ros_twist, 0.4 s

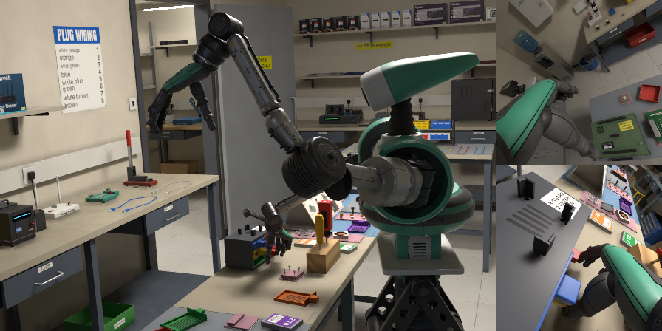R 407 -552 37, 17 -5 -98, -36 -93 -1, 80, tips 15 -1 125, 24 94 125, 6 94 125, -10 40 66, -21 39 60. L 482 331 625, 0 0 -100, -100 1 0, 96, tips 15 12 123, 21 -106 124, 4 -106 125, -13 -107 122, -28 -104 102. Base. Camera 164 1579 763, 15 -97 -18, -99 -14 -6

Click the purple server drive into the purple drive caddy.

right_twist: {linear: {x: -0.047, y: 0.112, z: 0.073}, angular: {x: -0.02, y: 0.04, z: 0.61}}
right_gripper: {position: 0.079}
right_thumb: {thumb_x: 0.000, thumb_y: 0.000, thumb_z: 0.000}
right_index: {index_x: -0.002, index_y: -0.001, index_z: 0.001}
right_middle: {middle_x: 0.000, middle_y: 0.000, middle_z: 0.000}
right_ring: {ring_x: 0.000, ring_y: 0.000, ring_z: 0.000}
right_little: {little_x: 0.000, little_y: 0.000, little_z: 0.000}
left_twist: {linear: {x: 0.000, y: 0.000, z: 0.000}, angular: {x: 0.00, y: 0.00, z: 0.00}}
left_gripper: {position: 0.096}
left_thumb: {thumb_x: 0.000, thumb_y: 0.000, thumb_z: 0.000}
left_index: {index_x: 0.000, index_y: 0.000, index_z: 0.000}
left_middle: {middle_x: 0.000, middle_y: 0.000, middle_z: 0.000}
left_ring: {ring_x: 0.000, ring_y: 0.000, ring_z: 0.000}
left_little: {little_x: 0.000, little_y: 0.000, little_z: 0.000}
cmd_vel: {linear: {x: 0.000, y: 0.000}, angular: {z: 0.000}}
